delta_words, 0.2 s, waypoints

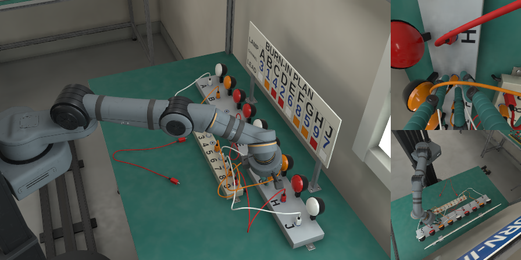R 227 1087 936, 20 91 36, -42 41 -81, 30. Base. Camera 1945, -1 68 73, 100 2 0

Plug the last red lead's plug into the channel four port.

R up 1 open 1 B500500500
